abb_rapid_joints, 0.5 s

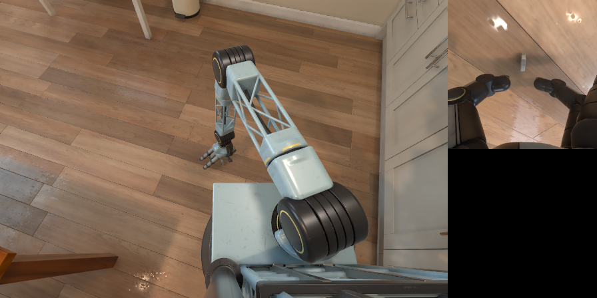R joints -20 89 3 95 -11 -2 -81, 528 212 80, -4 5 -100, -38 92 6, 36, tips 0 -31 158, 30 124 157, 0 28 160, -30 125 157. Torso joints 210. Base. Head 0 65. Camera 1 203 1339, 42 0 -91, 0 -100 0
MoveAbsJ [-19.9,88.6,2.8,94.6,-11.4,-2.3,-81.1], vmax, fine, tool0;
g_MoveTo 36.1;
Set_thumb [0.0,-31.0,157.6];
Set_index [30.3,124.4,157.3];
Set_middle [0.0,28.5,160.1];
Set_ring [-30.3,124.8,156.9];
Set_torso [209.8];
Set_base [0.0,0.0,0.0];
Set_head [-0.1,65.1];

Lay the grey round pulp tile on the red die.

MoveAbsJ [-20.5,90.3,2.6,93.8,-11.3,-3.4,-80.8], vmax, fine, tool0;
g_MoveTo 36.4;
Set_index [30.3,124.7,157.1];
Set_middle [0.0,28.8,160.0];
Set_ring [-30.3,124.1,157.5];
